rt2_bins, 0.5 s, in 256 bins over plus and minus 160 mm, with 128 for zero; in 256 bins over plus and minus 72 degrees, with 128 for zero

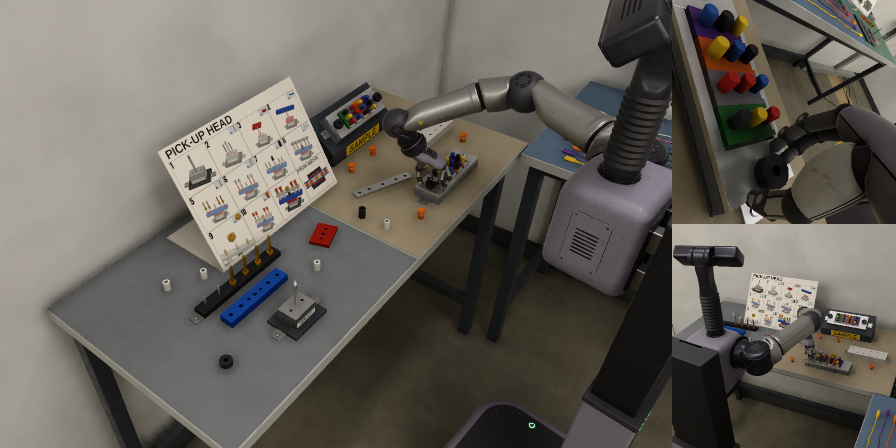R 503 -147 896, 0 0 -100, -80 -60 0, 33, tips 13 16 105, 20 62 105, 5 62 105, -8 34 55. Base. Camera -161 940 1833, 51 -56 -65, -74 -67 0

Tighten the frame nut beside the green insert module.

0 129 128 128 129 128 234 150 128 128 128 128 128 128 128 128 128 128 128 128 128 128 128
